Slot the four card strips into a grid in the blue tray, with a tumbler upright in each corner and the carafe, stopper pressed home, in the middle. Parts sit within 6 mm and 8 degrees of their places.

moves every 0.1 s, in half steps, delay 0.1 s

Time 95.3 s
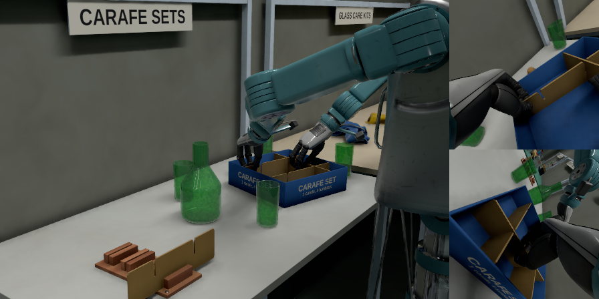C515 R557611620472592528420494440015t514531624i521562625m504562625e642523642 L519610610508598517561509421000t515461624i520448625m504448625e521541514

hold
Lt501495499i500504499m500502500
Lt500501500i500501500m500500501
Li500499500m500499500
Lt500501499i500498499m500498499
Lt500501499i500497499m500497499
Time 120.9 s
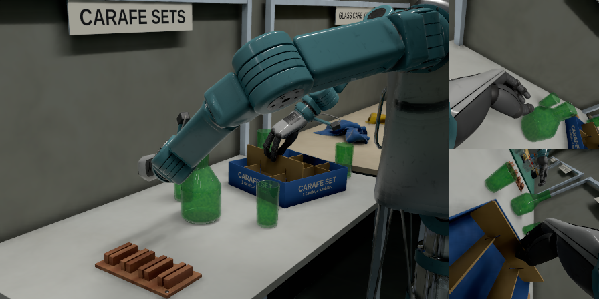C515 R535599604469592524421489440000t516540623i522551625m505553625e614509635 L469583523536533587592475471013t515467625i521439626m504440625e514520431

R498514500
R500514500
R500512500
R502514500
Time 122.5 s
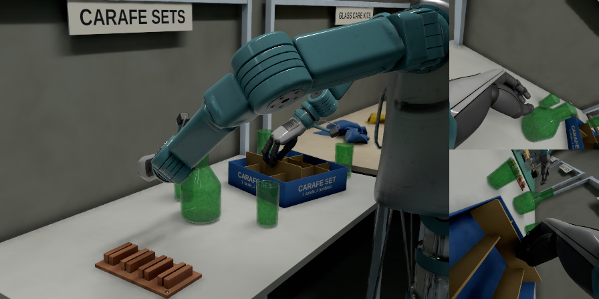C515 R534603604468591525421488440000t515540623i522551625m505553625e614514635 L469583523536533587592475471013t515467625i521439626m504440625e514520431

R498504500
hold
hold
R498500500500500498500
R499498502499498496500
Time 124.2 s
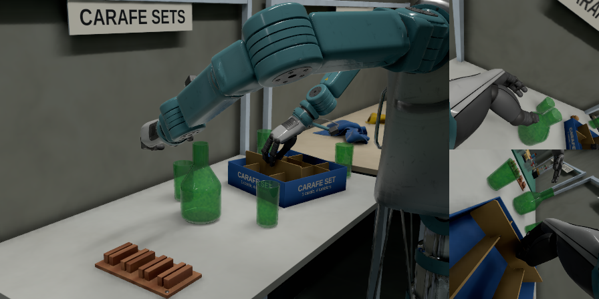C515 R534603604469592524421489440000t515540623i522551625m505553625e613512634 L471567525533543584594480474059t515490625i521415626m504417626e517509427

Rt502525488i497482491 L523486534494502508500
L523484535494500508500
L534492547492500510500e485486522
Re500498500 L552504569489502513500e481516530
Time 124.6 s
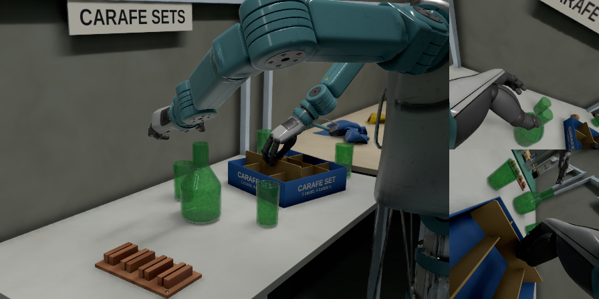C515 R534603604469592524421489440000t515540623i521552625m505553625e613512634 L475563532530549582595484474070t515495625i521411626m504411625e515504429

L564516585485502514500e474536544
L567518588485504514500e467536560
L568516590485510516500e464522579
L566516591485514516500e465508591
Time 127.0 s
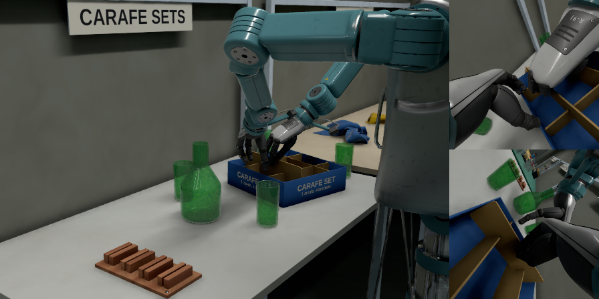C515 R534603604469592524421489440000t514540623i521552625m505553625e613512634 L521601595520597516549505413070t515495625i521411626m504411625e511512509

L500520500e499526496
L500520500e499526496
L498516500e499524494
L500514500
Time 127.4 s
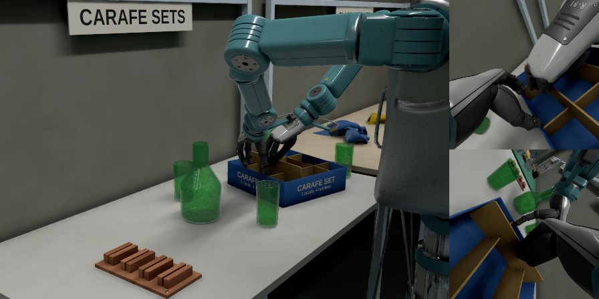C515 R534603604469592524421489440000t514540623i521552625m505553625e613512634 L521604595520597516549505413070t515496625i521411626m504411625e511516508

L501516498
L501516498
hold
hold
R500500502499500502500
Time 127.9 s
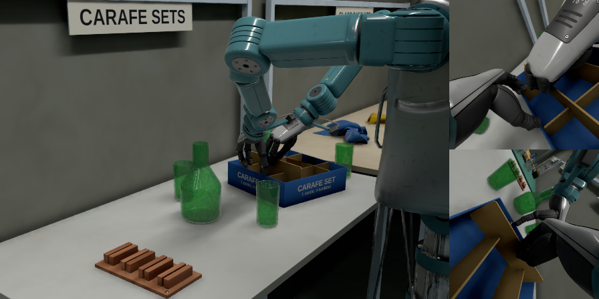C515 R534603604469592524421489440000t514540623i521552625m505553625e613512634 L521604595521597516549504413070t516496625i521411626m504410625e511516509

R503500503497498505500 Lt498499500m501500501
R503502505496498507500
R503502503498500507500 Lt497499499
R501500504499500504500
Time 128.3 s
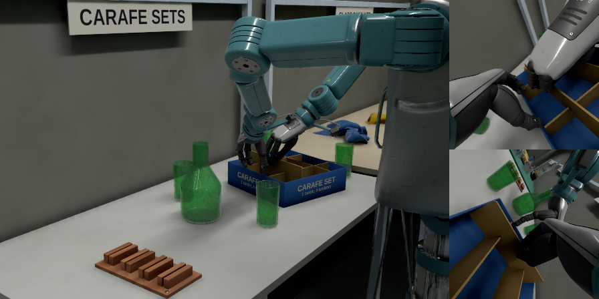C515 R534603604466591522422485439000t514540623i521552625m505553625e616515636 L521604595520597516549504413071t516496625i521411626m504411625e511516508

hold
Rt501524489i499482492m500491495 Lt497498500
Lt497498500
Lm499500500
Ri500481491
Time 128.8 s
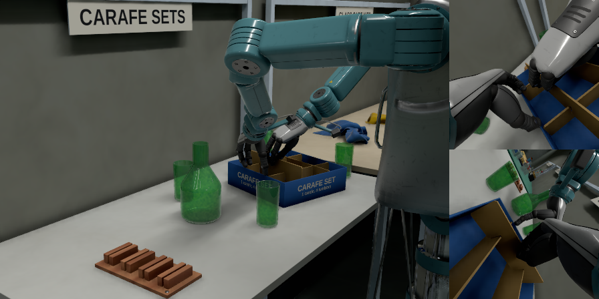C515 R534603604464591521422483439000t514540623i519551625m504553625e618517637 L521604595520597517549505413070t515496624i521411626m504410625e510517508

hold
R499502504 Lt497498501
hold
R499502502t501525488i499483491
Lm500501501
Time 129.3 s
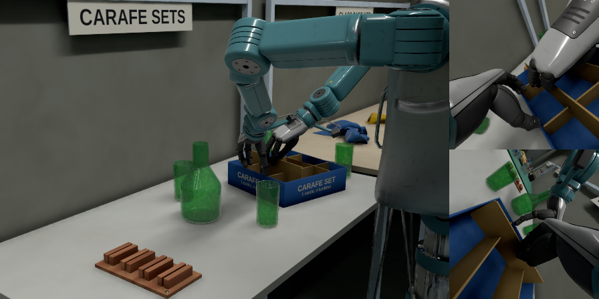C515 R534603604464591521422483439000t514540623i521551625m504553625e618517637 L521604595520597516549504413070t515496624i521411626m504410625e510517508

hold
R499502502
R500506502500498500500 L501512498
R500512502500498502500i500482491 L501510498
R500516502 L500510500
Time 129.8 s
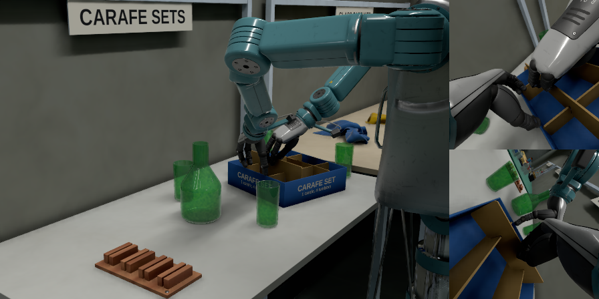C515 R534603604463591521423483439000t513540623i519552625m504553625e619518637 L521604595520597516549505413070t515495625i521411626m504410626e510517508

R502518501 Lt498499500
R502522501 Lm501501500
R500520500 Lt498499500
R502524500
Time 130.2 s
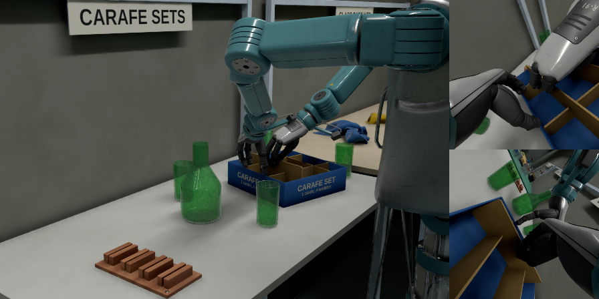C515 R534604605462590522423482439000t513540623i520551625m504553625e619520637 L521604595520597517549505413070t515495625i521411626m504410626e510517508

R502526501
R502526501
R502530501t505525488
R502526501
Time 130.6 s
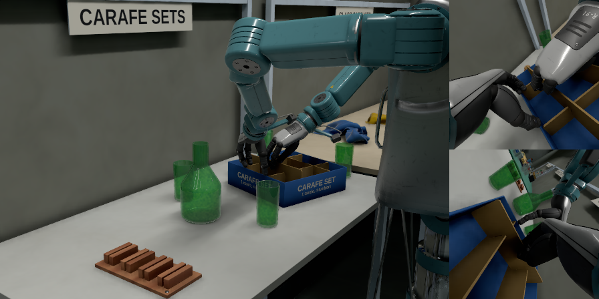C515 R534606604462590522423482439000t513540623i520552625m504553625e619521636 L521604595520597516549505413070t515495625i521411626m504411626e511517508

R502526501 Lm500501500
R500524502 Lt499500499m500501499
R502518500
R502516500
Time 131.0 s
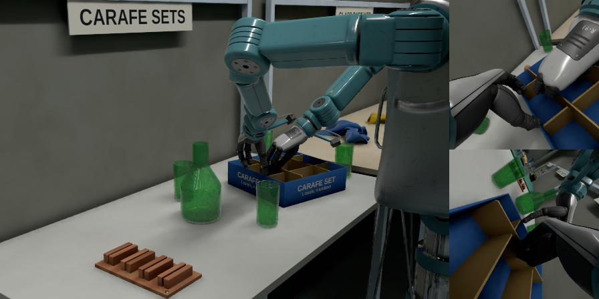C515 R535610605463590522423483439000t514540623i520552625m504553625e620525636 L521604595520597516549504413070t515496624i521411626m504411625e510517508

R502518500
R502520501
R504518501
Lt499499501m500500501
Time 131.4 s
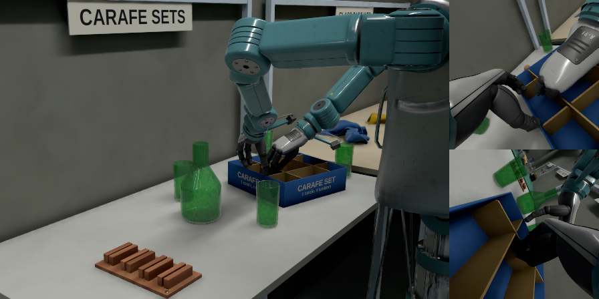C515 R534611605462590522423482439000t514541623i520552625m504553625e620526636 L521604595520597516549504413070t515496624i521411626m504411625e511517508

R502518501
hold
hold
R502510501t503518493i499487494m500494497 L500492500m499500500
R502504501t501505498i500496498m500498499 L500476500
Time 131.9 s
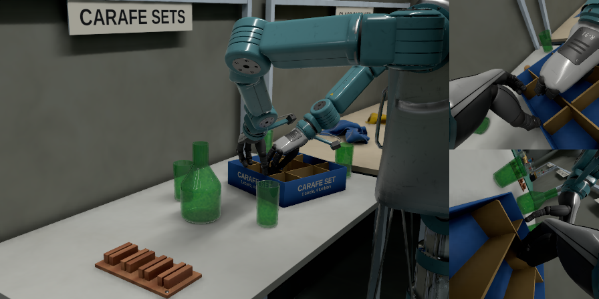C515 R535611605462590522423482439000t514541623i520552625m504553625e620526636 L521604595520597516549504413069t515495625i521411626m504411625e511517508

R502500501t500499500i501500500m500501500 L500462502t500501500
R502496501t500499500i501501500 L500464500
Rt500498500i500501500m500502500 L500478500t501501500m501499500
Rt500498500i500502500m500502500
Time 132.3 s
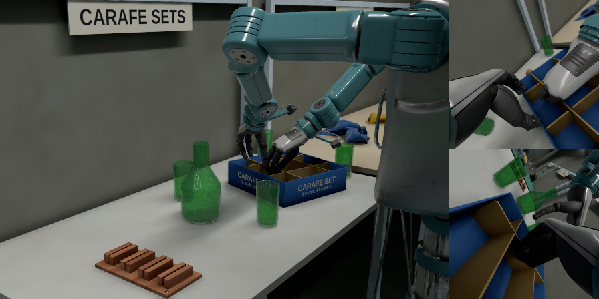C515 R535610605463590521423483439001t514538623i520554625m504555625e620525636 L521597595520597517549505413069t514495625i521411626m504411625e510511507

Rt500494500i500507500m500507500
Rt501493501i500508500 L500500500
Rt501496501i501506500
Rt501498501
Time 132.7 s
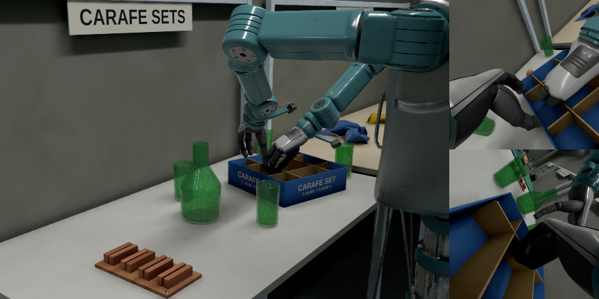C515 R535610605463590521423483439013t514533623i520561625m504561625e620525636 L521597595520597517549505413070t515496625i521411626m504410625e510511507

R500500498
hold
R501500498
hold
R500500500
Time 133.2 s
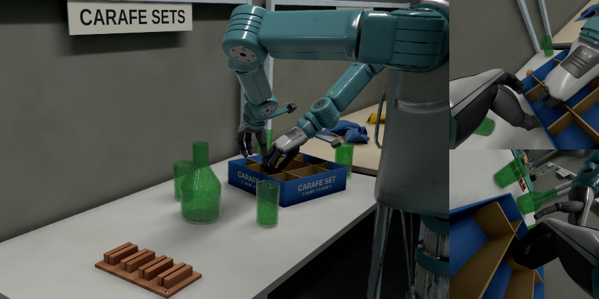C515 R535610604463590521423483439015t515532624i521562625m504562625e620525636 L521597595520597516549505413070t515496625i521411626m504410625e510511507

hold
R500492500498504499500t501494500i500506500m500506500 L497490495t500502500i500498500m500498500
R500478500493508498500t501489500i500511500m500511500 L491472488
R497464495487516497500t500484500i500516500m500514500 L478460470
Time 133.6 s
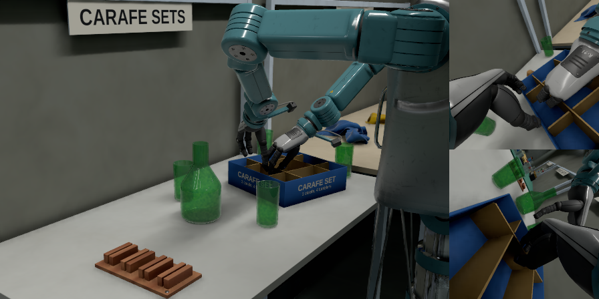C515 R535608604464591520421482441024t515527624i521567625m504567625e620523636 L520594594520597516549505413072t515497625i521410626m504409625e509508506

R497456486483522498500t500482500i500518500m500516500 L459456444e474466436
R493458471481526497500t500481500i500518500m500517500 L444454425e467476407
R490466451478528495500t500485500i500514500m500515500e477482491 L439454418e471480398
R487474439478530495500e469492485 L438454416e478482396
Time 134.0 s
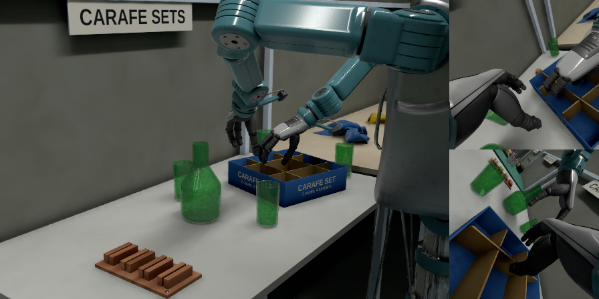C515 R534600598470595513411478460066t515506625i521588625m504587625e618518636 L510584580520597517549505413073t515497625i521409626m504409625e503503488

R486478434478530495500e469506483 L441452418e487486396
R488482433478530495500e469514483 L441454418e495494396
R486478434479528497500e466514480 L439454420e502498399
R488478433477528498500e466514478 L439454418e508496407
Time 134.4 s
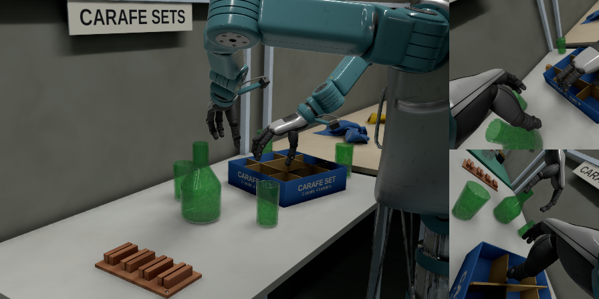C515 R532596585475597505405476481074t515502624i521591625m504591625e613519633 L499575564520596517549505413073t515497625i521409626m504409625e502501471

R488480433476530496500e479508489 L441454418e514492414
R488480433478530495500e464520472 L441454418
R488480433478530495500e461522468 L441454418
R488480433479528497500e463526466 L438460416
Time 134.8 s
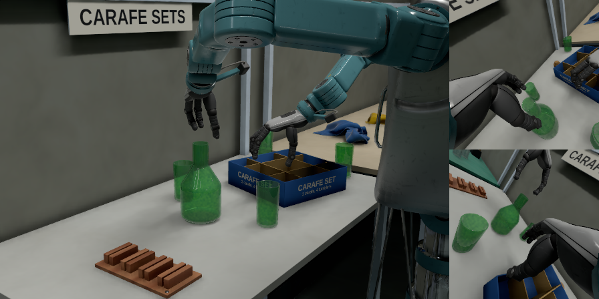C515 R529591571478597494403479506074t515502624i521591625m504591625e605522628 L486565546520596517549505413073t515497625i521409626m504409625e505500452

R486480434479528497500e462522462 L436468415
R486480434478528495500e461520458 L441496420
R488480433478530495500e462522456 L447536429
R489484437479530497500e463524451 L460570446
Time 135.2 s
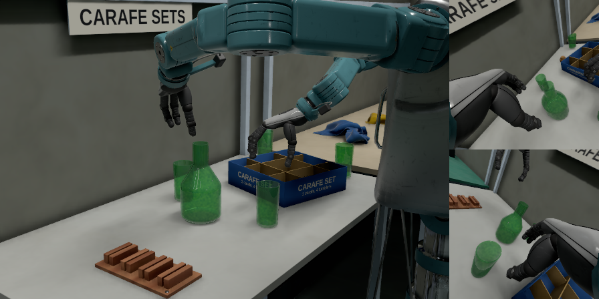C515 R526586554479596481407486533074t515502624i521591625m504591625e595528617 L472563527520596517549505413073t515497625i521409626m504409625e510505437

R489490441479530497500 L476590469
R492504452478528495500 L491586488
R494522468479526497500 L498566499
R496532484483522498500 L500538500
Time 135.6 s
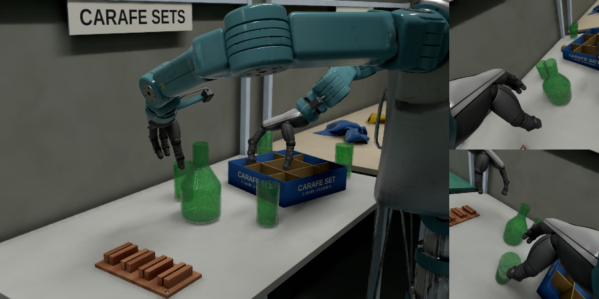C515 R525586544477593472414495551074t515502624i521591625m504591625e591533610 L469579523521596517549505413073t515497625i521409626m504409625e509510438

R499532494487516497500 L500516502
R500522500491510498500
L500500500
R500502502
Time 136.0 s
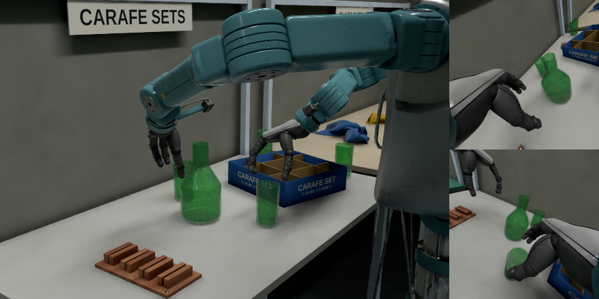C515 R524591543476591467420501561074t515502624i521591625m504591625e592540607 L469582523520597517549505413073t515497625i521409626m504409625e509512439

hold
hold
R502514500502500501500
R501526498e501508494
R501534498e502512493
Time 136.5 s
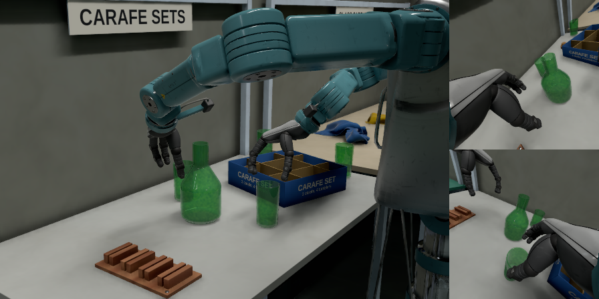C515 R525593543475591467420500561074t515502624i521591625m504591625e592540607 L469582523520597516549505413073t515497625i521409626m504409625e509512439

R500536500e505514495
R500534500
R500526500
R500514500
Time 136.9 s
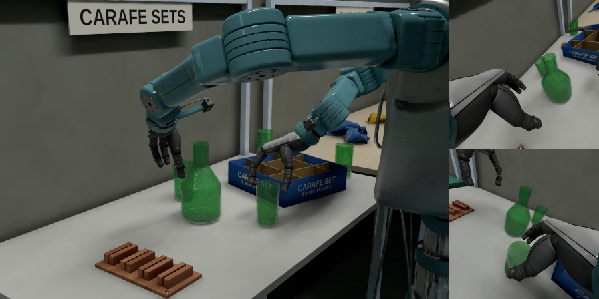C515 R525601542475591468420500561074t515502624i521591625m504591625e593544605 L469582523520597516549505413073t515497625i521409626m504409625e509511439

hold
R500502500
hold
Rt500503500i500497500m500497500
Rt500509500i500492500m500492500
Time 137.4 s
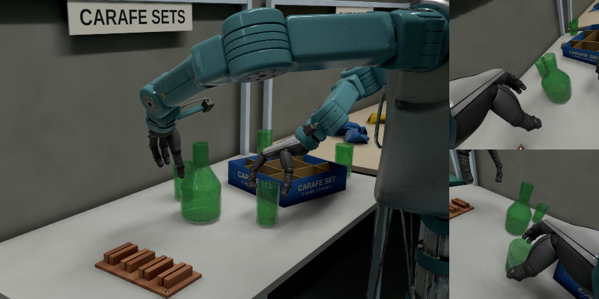C515 R525602543475591468420499561074t515502624i521591625m504591625e593544605 L469582523520597516549505413073t515497625i521409626m504409625e509511439

Rt500512500i500488500m500488500
Rt500512500i500488500m500488500
Rt500502500i500499500m500499500
Rt500506500i500497500m500499500
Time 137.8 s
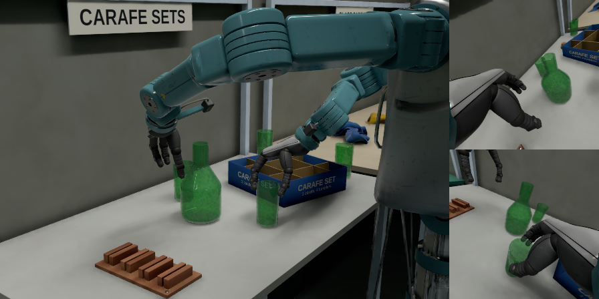C515 R525602542475591468420500561053t515512624i521580625m504580625e593544605 L469582523520597516549505413073t515497625i521409626m504409625e509511439

Rt501512499i499494499m500498499
Rt501515498i499490499m500495499
R500496500
R500478502t501516498i500488499m500493499
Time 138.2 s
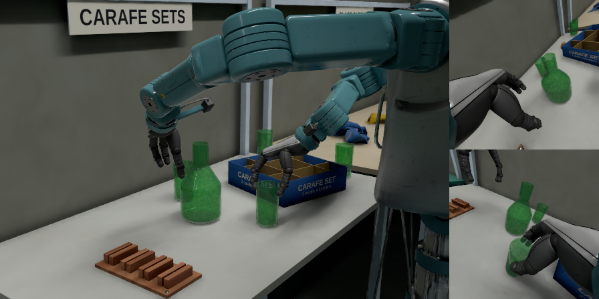C515 R525602542475591468420500561050t515515624i521580625m504580625e593544605 L469582523520597516549505413073t515497625i521409626m504409625e509511439

R502458510
R513446534e508466539
R523440558e523458560
R529438575e538454571
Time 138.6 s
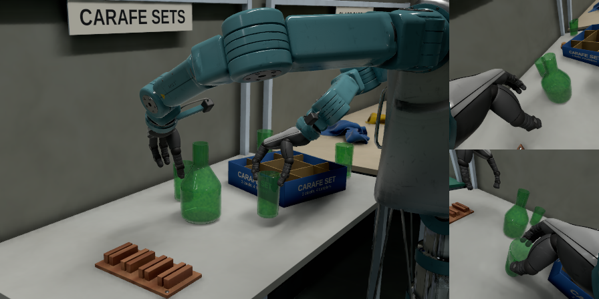C515 R526595545475591468420500561050t515514624i521579626m504579625e593541609 L469582523520597517549505413073t515497625i521409626m504409625e509512439

R532440581e549454572
R533442583e557454570
R533442583e561454563
R533444583e569452561
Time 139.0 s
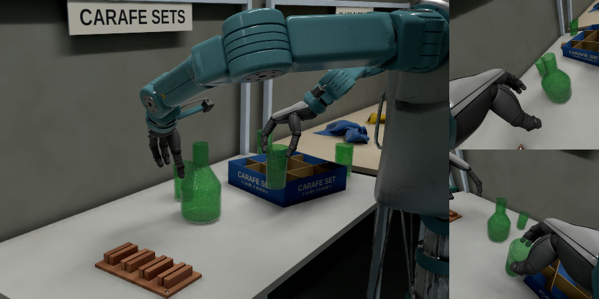C515 R533580564475591468420499561050t515514624i521579626m504579625e607528628 L469582523520597517549505413073t515497625i521409626m504409625e509512439

R532454581e573458554
R527494569e565484538
R519534553e553510524
R511550528e529524507
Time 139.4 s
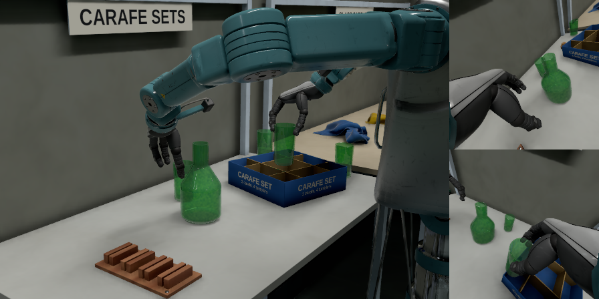C515 R539574579474591467420499561050t515514624i521579626m504579625e618524635 L469582523520597517549505413073t515497625i521409626m504409625e509512439

R504542509e510522500
R500524500
hold
hold
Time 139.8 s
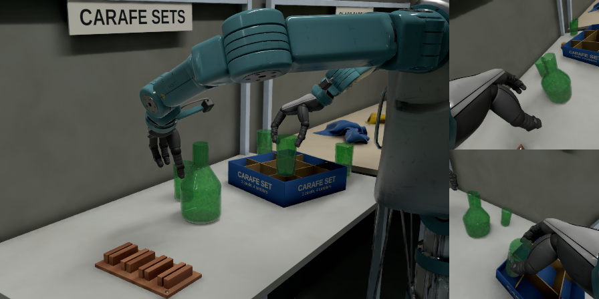C515 R540582583475591467420500560050t515514624i521579626m504579625e622528636 L469582523520597516549505413073t515497625i521409626m504409625e509512439

hold
R500508498
R500520498
R500532498
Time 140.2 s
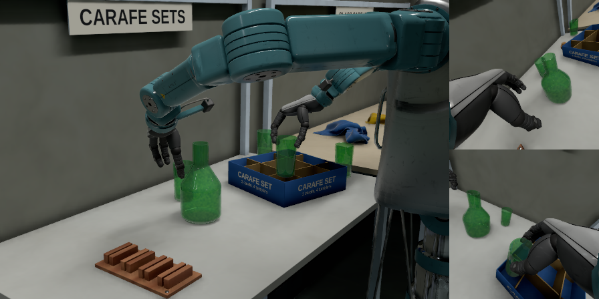C515 R540584582475591468420500561050t515514624i521579626m504579625e621529636 L469582523520597516549505413073t515497625i521409626m504409625e509512439

R500538500
R500546500
R502552500e500526490
R500550500
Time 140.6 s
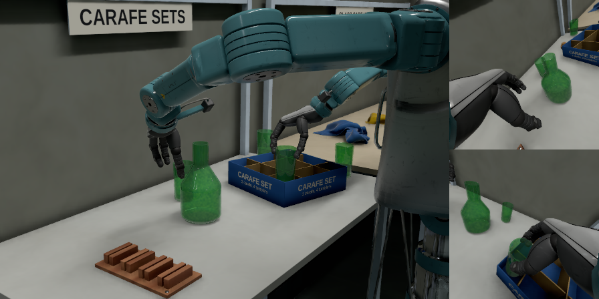C515 R540591582475591468420500561050t515514624i521579626m504579625e622534635 L469582523520597516549505413073t515497625i521409626m504409625e509512439

R500540500
R500528500
R500516500
R500508500
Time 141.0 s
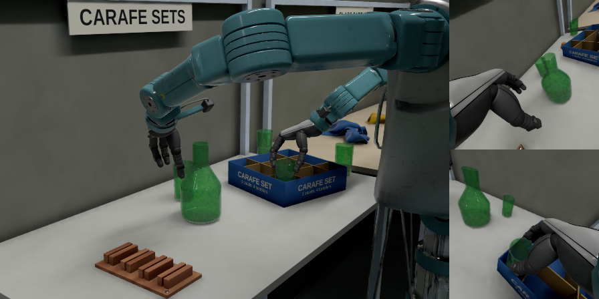C515 R540600582475591468420500561050t515514624i521579626m504579625e622538633 L469582523520597516549505413073t515497625i521409626m504409625e509512439

hold
hold
R500500500
hold
hold
hold
R500500500
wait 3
Rt500512498i499493499m501496499 L500480500500492500500
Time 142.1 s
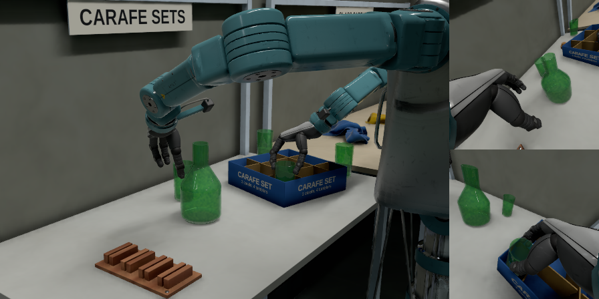C515 R540601582475591468420500561050t515514624i521579626m504579625e622539633 L469582523520597516549505413073t515497625i521409626m504409625e509512439

Rt500503500i500498500m500499500 L501458504501484498500
Rt500499500i500501500m500501500 L502448524503476497500
Rt500499500i500501500m500501500 L503454547505470497500
Rt500498500i500502500m500502500 L502466576505466497500
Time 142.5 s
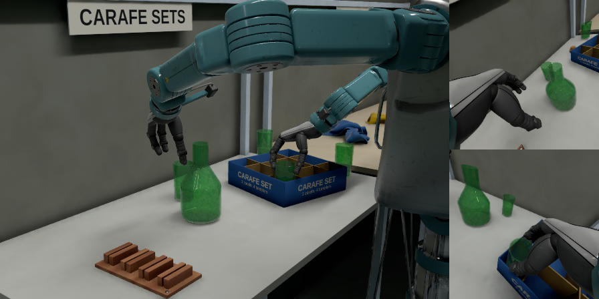C515 R540601582475591468420499561052t515513625i521580626m504580625e622539633 L469574526519596521560505420073t515497625i521409626m504409625e510508438

Rt500498500i500502500m500503500 L503480596505462495500e477484563
Rt500494500i500507500m500506500 L506488606505462495500e473490581
Rt500490500i500510500m500510500 L506490606507462496500
Rt500492500m500508500 L504486606507462496500
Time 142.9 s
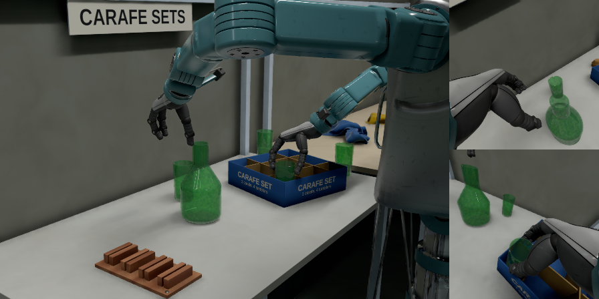C515 R540601582475591468420500561061t515509625i521585626m504585625e622539633 L470570547516595528579505439073t515497625i521409626m504409625e505504450

R500498500 L505490604507462496500
R500482502 L504494600505462497500
R505464505502500500500 L505500594505462497500e498508601
R527456524 L506512583507462496500e504512600
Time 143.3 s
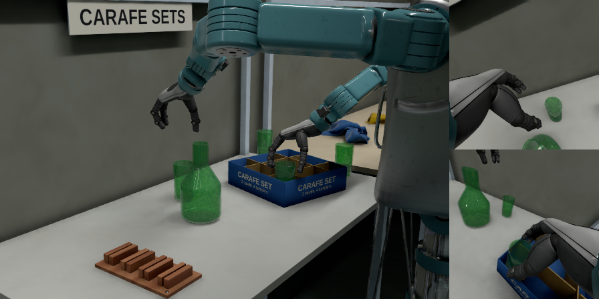C515 R540597583475591468420499560074t515502625i521591626m504591625e622537634 L470568571508593536594505466073t515497625i521409626m504409625e501505475

R547462548 L505528571507462496500
R562476567 L505546554505462497500
R570488573500498498500e598462529 L504560540505462497500
R574492574e600460521 L502572524505464497500
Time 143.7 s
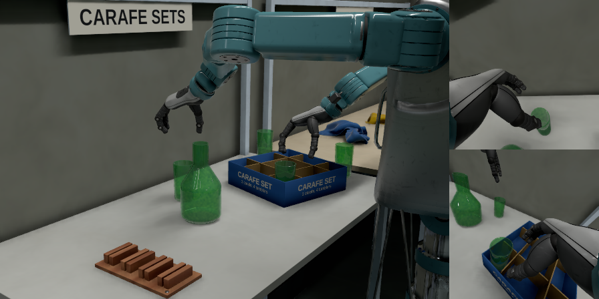C515 R550592594475592468420499561074t515502625i521591626m504591625e634532639 L471575583501591541599503490073t515497625i521409626m504409625e503510489

R572494575501500498500e604464513 L501578512505468497500
R573494577e604466503 L501568504503476497500
R573494577e602464495 L502546501503484497500
R573494577 L500524500502492500500
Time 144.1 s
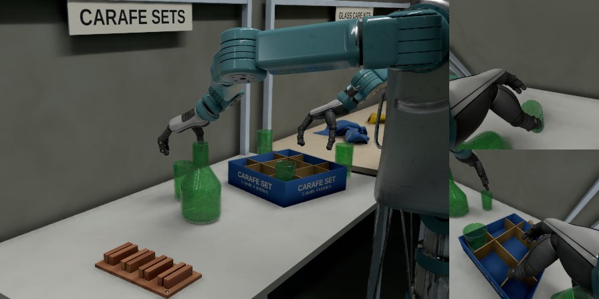C515 R568590612476592469420500560074t515502625i521591626m504591625e661522642 L471591586495590544599500512073t515497625i521409626m504409625e507521500

R572496575501500498500
R572494575
R572494575
R569494571
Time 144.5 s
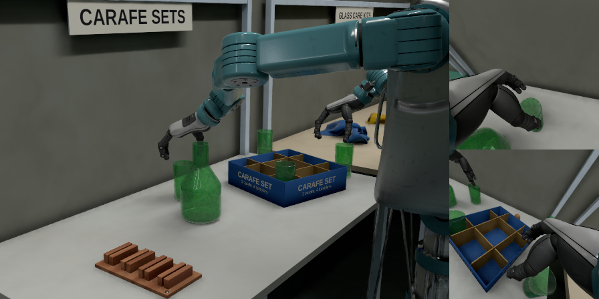C515 R581589626477592470420500560074t515502625i521591626m504591625e676517639 L471592586494590544599500513073t515497625i521409626m504409625e507522500

R561498565
R542512545
R520524524 L500500500
R506520507501500498500
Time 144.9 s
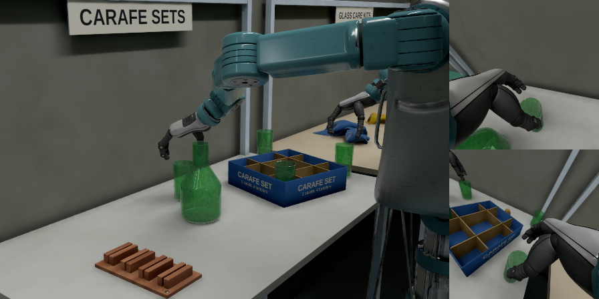C515 R592590638477592469420500560074t515502625i521591626m504591625e688515633 L471592586494590544599500513073t515497625i521409626m504409625e507522500

R502508500
hold
hold
L500512500500498500500
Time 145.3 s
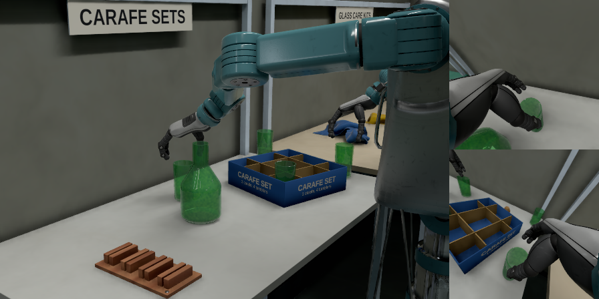C515 R593592638477593470420500561074t515502625i521591626m504591625e688515633 L471592586494590544599500513073t515497625i521409626m504409625e507522500

L500526500
L502536500
L500536500
L500532500
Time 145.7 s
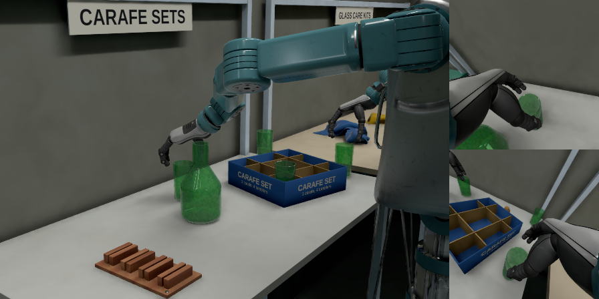C515 R593592638477593470420500561074t515502625i521591626m504591625e688515633 L471598585494590544599500514073t515497625i521409626m504409625e509526502

L500524500
L502516500
hold
hold
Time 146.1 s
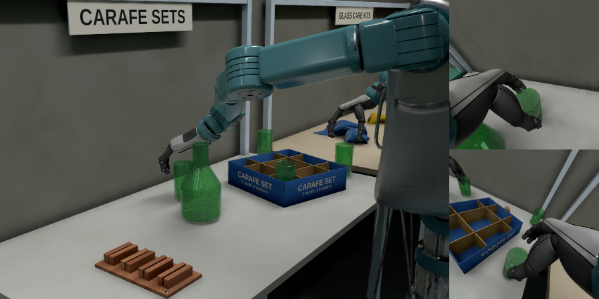C515 R593592638477593470420500560074t515502625i521591626m504591625e688515633 L471602585494590544599500514073t515497625i521409626m504409625e510529502

hold
Lt500496500i500504500m500506500
Lt500490500i500510500m500511500
Lt500489500i500511500m500512500
Lt500490500i500511500m500510500
Lt500497500i500505500m500505500
